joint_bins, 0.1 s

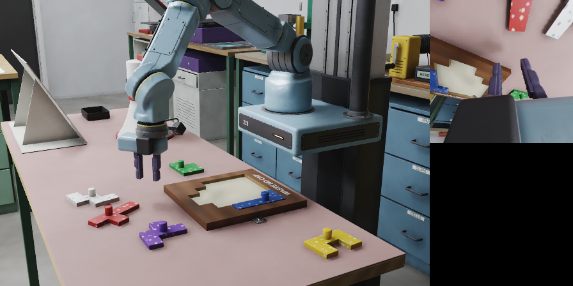R joints -20 59 14 75 -32 56 -18, 617 289 68, 1 0 -100, 66 -75 0, 30. Torso joints 497. Base. Camera 963 1261 446, -43 -85 -29, -89 46 -1

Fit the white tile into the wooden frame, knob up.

134 135 128 111 126 139 114 107 128 128 128 128
